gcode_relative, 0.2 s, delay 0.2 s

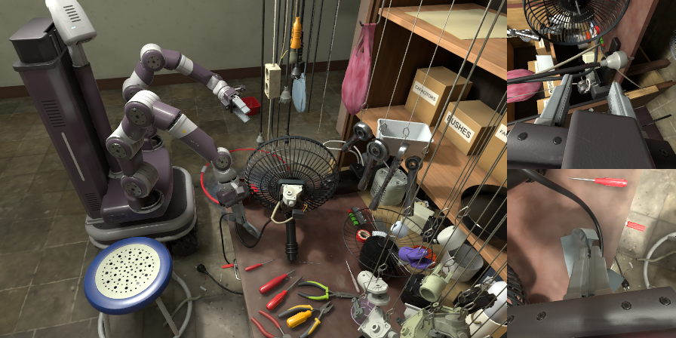R 390 -390 92, 20 -37 -91, -88 -47 0, 2. L 490 38 241, 48 -82 -32, 6 39 -92, 50. Camera 280 -1108 915, 16 75 -64, 98 -20 0

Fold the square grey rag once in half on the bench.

T1 G91 G1 X-27.6 Y-3.6 Z7.2 A-0.8 B0.2 C-3.1 S0.0
